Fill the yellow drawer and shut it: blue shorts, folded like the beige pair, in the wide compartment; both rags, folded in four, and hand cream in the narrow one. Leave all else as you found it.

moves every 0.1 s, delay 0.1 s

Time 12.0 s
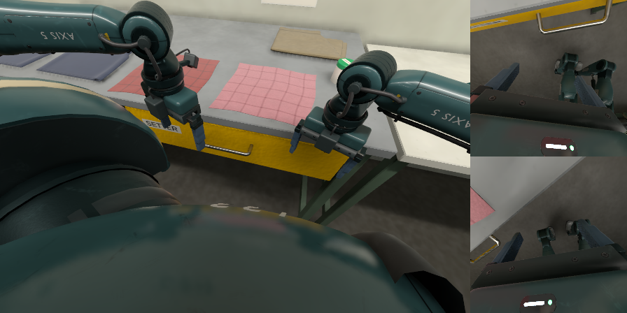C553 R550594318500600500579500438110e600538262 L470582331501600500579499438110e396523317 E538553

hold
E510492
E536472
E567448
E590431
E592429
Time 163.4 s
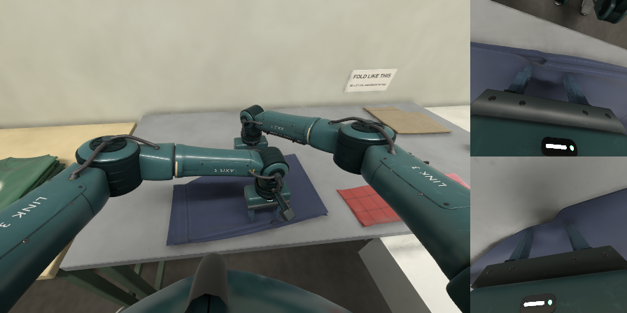C542 R514627377500600500599500515064e561556321 L521626326499600500401499485064e450556309 E494542

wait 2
R500510500499500500490 L500507500500500499490
R500510500499500500490 L500507500500500499490
R500510500500500500490 L500507500499500499490
R501510500500500500490 L501507500499500499490
R501510500500500500490 L501507500499500499490
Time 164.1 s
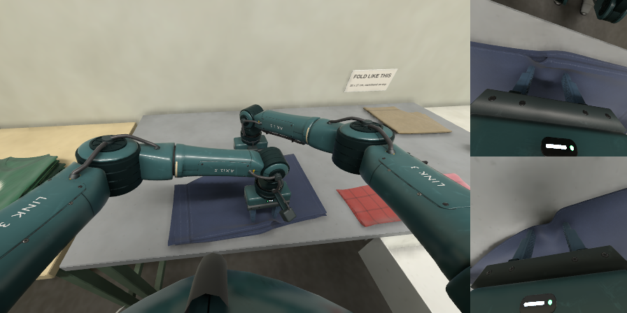C542 R514627377501600500599499515055e560556321 L521626326499600500401499485053e450556309 E494542

R501510500499500500490 L501507500500500499490
R501510499499500500490 L501507500500500499490
R501510499499500500490 L500507500499500499490
R501510499500500500490 L500507500499500499490
R501510499500500501490 L500507500499500500490
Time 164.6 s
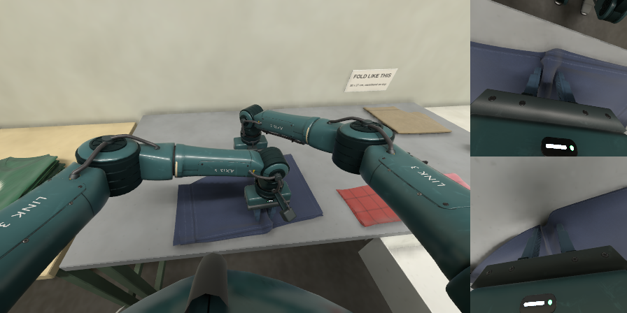C542 R514627377501600500599499515029e560556321 L522626326500600501401500485027e450556309 E494542

R501510499499499501490 L501507500499500500490
R501510499499500500490 L500507500499500500491
R500510499499500500491 L499507500500500500491
R500510499499500500494 L498507500500500500493
R500510499499500500495 L498507500499500500493
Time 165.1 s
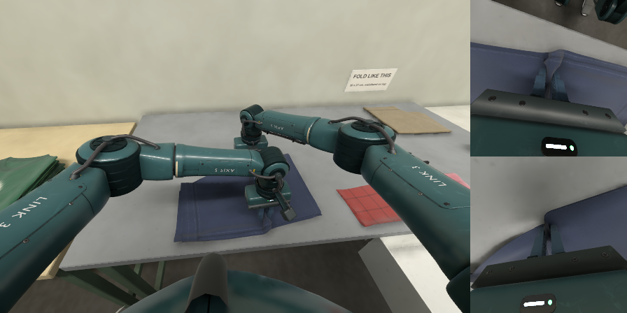C542 R514627377500600501599500515010e560556320 L522626326500600501401500485013e450556309 E494542

L498507500499500500494
hold
hold
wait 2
R501504499 L498502500
R501499499 L498497500
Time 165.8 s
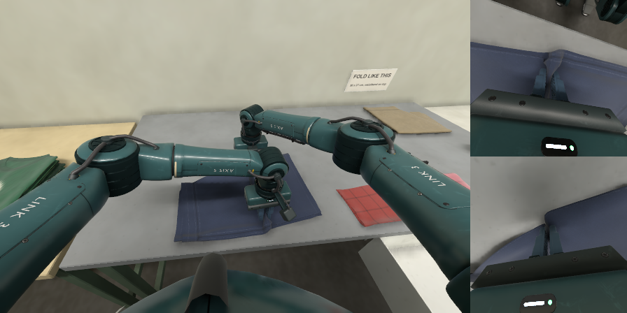C542 R514627377500600500599500515006e560556321 L522626326501600501401501485012e449556309 E494542

R500493500 L498492500
R500487500 L499488500500500501495
R500482500 L499483500
R500480500 L500480500
R500478500 L500478500
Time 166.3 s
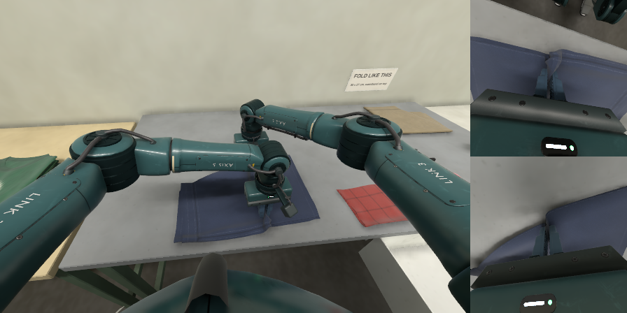C542 R514621376500600500599500515006e563552320 L521619325500600500401500485007e448551309 E494542

R500477500 L500478500
R500477500 L500477500
R500479500 L500479500
R500487500 L500487500
hold
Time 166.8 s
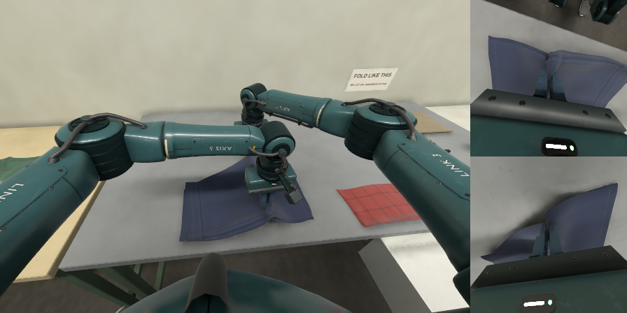C542 R514610376500600500599500515006e564547321 L521609325500600500401500485007e448547309 E494542

hold
hold
hold
R500490500 L500489500
R500479500 L500478501
R500472500 L500473501
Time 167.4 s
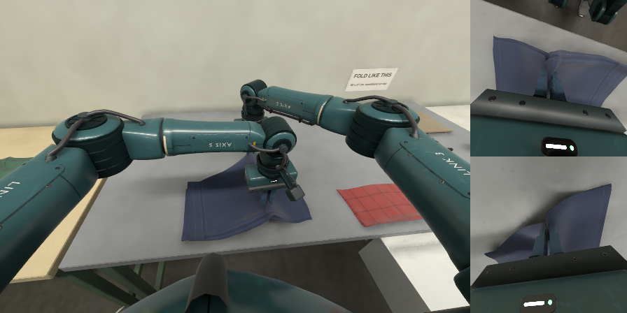C542 R514606376500600500599500515006e564544321 L521604325500600500401500485007e447544309 E494542

R500473500 L500474500
R500474500 L500474501
R500474500 L500474500
R500473500 L500473500
R500474500 L500474500
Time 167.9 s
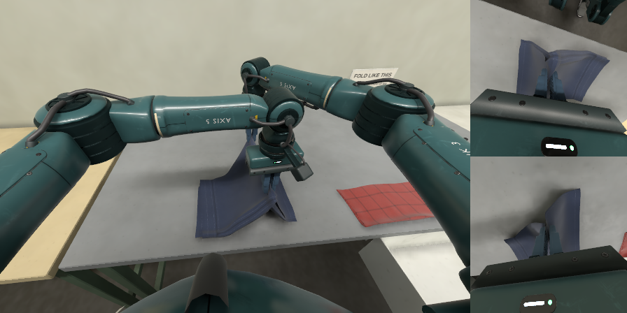C542 R514593376500600500599500515006e565539321 L522592325500600500401500485007e447538309 E494542

R500475500 L499475501
R499476500 L499476501
R499476500 L499476501
R499477500 L499477500
R499476500 L499477500
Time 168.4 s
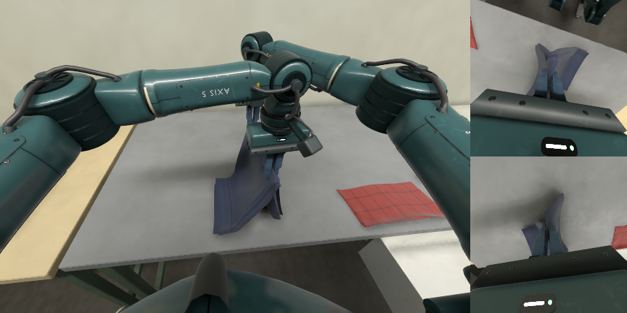C542 R514580376500600500599500515006e564533320 L521578326500600500401500485007e447531309 E494542

R499477500 L499477501
R499476501 L499477501
R499477500 L499477501500501500500
R499478501500501500500 L498479501500502500500
R500482501500502500500 L496481501500502500500
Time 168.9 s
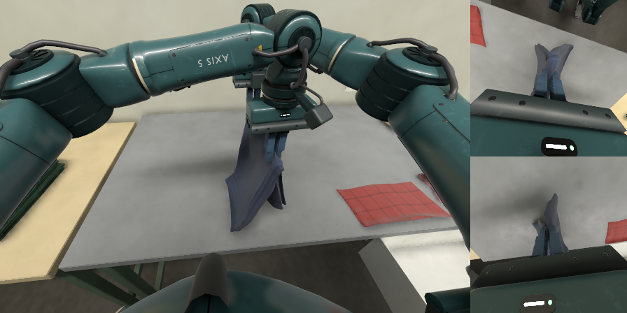C542 R514568377500600500599500515006e560526320 L521566326500600500401500485007e448525307 E494542

R500483501500503500500 L495482501500502500500
R501483501500504500500 L493483501500504500500
R502489501500508500500 L488490500500508500500
R504496501500512500500 L481497499500512500500
R505500500500515500500 L478500500500515500500e479497498
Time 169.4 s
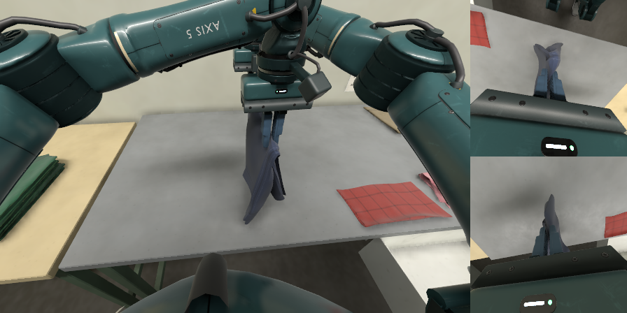C542 R514559377500600500600500507006e557522319 L517557326500600500400500493007e446521307 E494542

R505500499500516500500 L478500501501516500500e478490495
R506500498500515500500 L479500501501515500500
R505499497500515500500 L478499501500515500500
R505500497500515500500 L478500503500515500500
R504500497500515500500 L479500504500515500500
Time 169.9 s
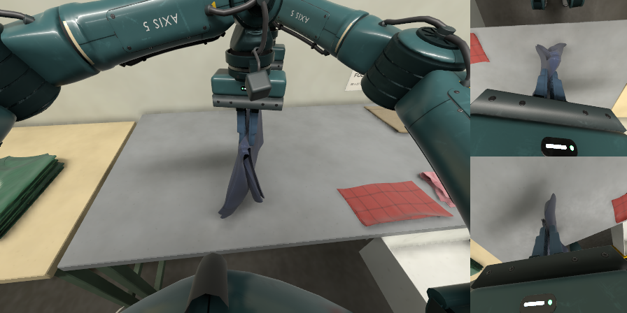C542 R517558377500600500598500480006e560522319 L506556327500600500402500520007e434518305 E494542

R504500495500515500500 L479500504500515500500
R504500494500515500500 L479500504500515500500e483498496
R504499494500515500500 L479500505500515500500e483493494
R503499494500515500500 L480499506500515500500e485496495
R503500493500515500500 L480500507500515500500e486500496
